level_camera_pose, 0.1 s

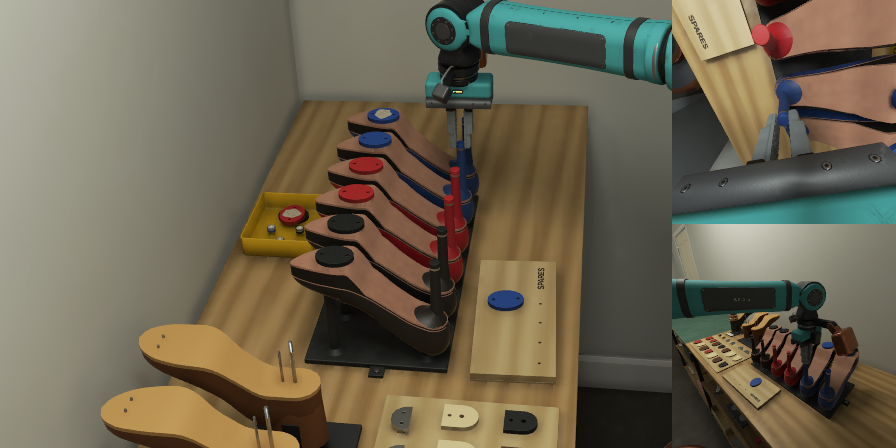R 137 975 1718, 0 100 0, -98 0 20, 14. Base. Camera 1174, -5 55 83, 100 8 0
R534744680500600500402500520014 B500500500

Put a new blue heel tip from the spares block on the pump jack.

R534743680500600500402500520026
